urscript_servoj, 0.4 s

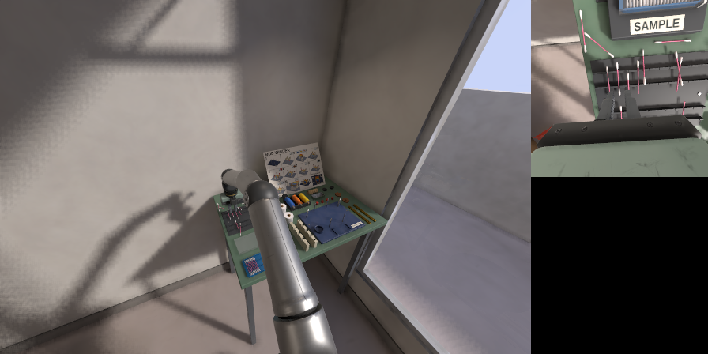R joints 8 59 13 57 -13 59 4, 746 -23 58, 10 0 -100, 0 -100 0, 18. Torso joints 536. Base. Camera 15 113 719, 77 -35 -53, -41 -91 0
servoj([0.1425, 1.0296, 0.2320, 1.0009, -0.2244, 1.0349, 0.0743])
rq_move(212)
set_torso([0.536])
set_base([0.000, 0.000, 0.0000])

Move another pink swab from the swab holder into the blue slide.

servoj([0.1202, 1.1132, 0.2271, 0.8346, -0.2228, 1.1158, 0.0671])
